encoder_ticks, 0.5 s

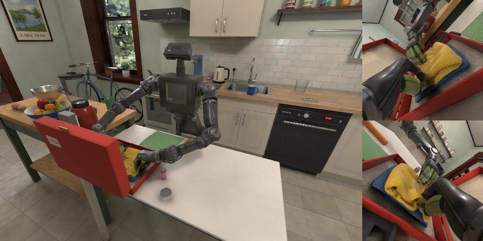R joints 55 36 -59 65 126 -59 -94, 569 -122 854, 23 45 -86, -3 89 46, 1, tips 16 36 124, 22 53 127, 2 51 127, -12 48 122, -28 49 109. L joints 48 20 -44 67 100 -59 -79, 567 11 851, 22 -44 -87, 2 89 -45, 1, tips 16 -37 124, 22 -54 127, 9 -53 126, -13 -48 122, -28 -49 109. Torso joints 400. Base. Camera 1090 490 1469, -81 -37 -45, -42 91 1
2671,2463,1377,2783,3479,1379,977,1,16,36,124,22,53,127,2,51,127,-12,48,122,-28,49,109,2593,2278,1548,2807,3181,1375,1146,1,16,-37,124,22,-54,127,9,-53,126,-13,-48,122,-28,-49,109,400,0,0,2048

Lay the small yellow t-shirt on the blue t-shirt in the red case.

2681,2453,1380,2756,3478,1366,971,0,22,82,97,18,23,111,6,36,118,-12,47,121,-28,49,109,2604,2270,1549,2786,3181,1369,1139,0,22,-81,98,18,-25,111,5,-39,118,-12,-46,122,-28,-49,109,399,0,0,2048
